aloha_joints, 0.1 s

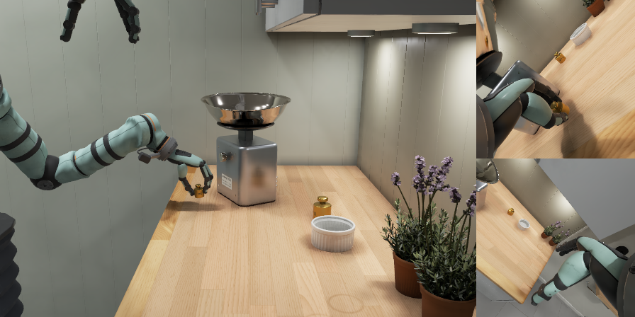R joints 129 55 -76 108 -119 110 -135, 402 -47 421, 0 0 -100, 100 0 0, 81, tips 13 -10 103, 18 89 104, 3 90 105. L joints 12 33 6 111 50 -85 38, 499 368 49, 21 1 -98, -98 -6 -21, 17, tips 13 -25 104, 18 -56 105, 3 -54 105. Torso joints 317. Camera 613 -750 413, -1 97 -24, 100 1 0
[0.209, 0.584, 0.108, 1.943, 0.870, -1.476, 0.664, 0.22, 0.013, -0.025, 0.104, 0.018, -0.056, 0.105, 0.003, -0.054, 0.105, 2.248, 0.968, -1.321, 1.879, -2.080, 1.924, -2.348, 1.00, 0.013, -0.010, 0.103, 0.018, 0.089, 0.104, 0.003, 0.090, 0.105, 0.317]

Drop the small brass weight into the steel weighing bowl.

[0.255, 0.663, 0.154, 1.999, 1.045, -1.607, 0.701, 0.03, 0.014, -0.040, 0.099, 0.017, -0.046, 0.102, 0.004, -0.049, 0.103, 2.249, 0.968, -1.320, 1.879, -2.080, 1.924, -2.348, 1.00, 0.013, -0.010, 0.103, 0.018, 0.089, 0.104, 0.003, 0.090, 0.105, 0.317]
